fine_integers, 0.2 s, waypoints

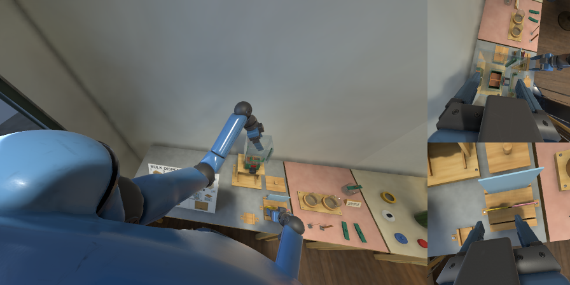R 404 -230 101, 40 11 -91, 26 -96 0, 69. L 610 -18 415, 10 -52 -85, -97 -26 4, 80. Base. Camera 99 28 1003, 56 24 -79, 39 -92 0
40407,-22987,10132,-29874,-4019,-6564,6899,61010,-1804,41498,21608,-16422,5796,7978,0,0,0

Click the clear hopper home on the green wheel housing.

40407,-22953,10139,-29882,-4020,-6567,6899,61478,-1061,41069,21385,-16124,5687,8492,11,10,0
